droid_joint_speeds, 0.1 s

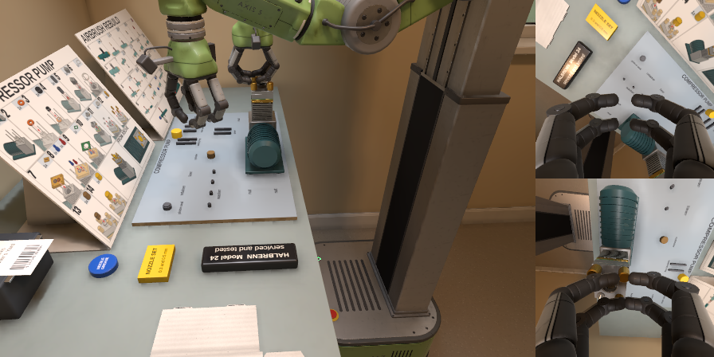R joints -35 -20 58 78 97 165 129, 385 -21 999, 1 -12 -99, 99 11 0, 10, tips 18 -13 131, 18 12 131, -18 6 130, -18 -6 129. L joints 6 -13 63 63 120 147 -115, 490 238 1007, 0 0 -100, 65 -76 0, 15, tips 19 15 131, 18 -16 131, -18 -15 130, -18 15 130. Torso joints 834. Base. Camera 389 846 1278, -4 -83 -55, -100 5 0

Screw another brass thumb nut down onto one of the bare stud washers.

[0.01, -0.02, 0.07, -0.07, 0.06, -0.03, 0.26, 1.00, 0.000, 0.000, 0.000, 0.000, 0.000, 0.000, 0.000, 0.000, 0.000, 0.000, 0.000, 0.000, 0.00, 0.00, 0.00, 0.00, 0.00, 0.00, 0.00, 0.88, 0.000, 0.000, 0.000, 0.000, 0.000, 0.000, 0.000, 0.000, 0.000, 0.000, 0.000, 0.000, 0.000, 0.000, 0.000, 0.00]
